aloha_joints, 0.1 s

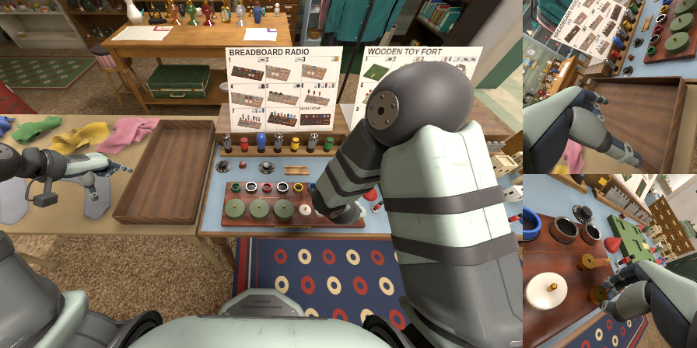R joints 129 -9 15 132 43 9 82, 389 -255 810, -1 -1 -100, 48 -88 0, 5, tips 6 30 102, 19 52 105, 5 44 102, -9 36 47. L joints 150 11 -58 116 -62 -18 -54, 402 386 976, 0 0 -100, -86 50 0, 61, tips 12 11 103, 13 -89 104, 5 -36 62, -9 -34 55. Torso joints 671. Base. Camera 124 1 1397, 59 1 -80, 2 -100 0
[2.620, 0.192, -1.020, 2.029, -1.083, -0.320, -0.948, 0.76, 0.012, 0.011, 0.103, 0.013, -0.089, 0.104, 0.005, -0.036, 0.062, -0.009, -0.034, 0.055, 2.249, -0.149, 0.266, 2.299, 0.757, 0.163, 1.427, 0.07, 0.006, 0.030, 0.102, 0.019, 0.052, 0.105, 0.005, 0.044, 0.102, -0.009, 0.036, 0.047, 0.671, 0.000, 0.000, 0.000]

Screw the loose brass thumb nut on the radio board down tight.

[2.615, 0.196, -1.016, 2.022, -1.082, -0.320, -0.945, 0.76, 0.012, 0.011, 0.103, 0.013, -0.090, 0.104, 0.005, -0.036, 0.062, -0.009, -0.034, 0.055, 2.227, -0.147, 0.307, 2.136, 0.799, -0.173, 1.652, 0.01, 0.018, 0.049, 0.094, 0.017, 0.036, 0.100, 0.005, 0.040, 0.100, -0.009, 0.036, 0.047, 0.671, 0.000, 0.000, 0.000]
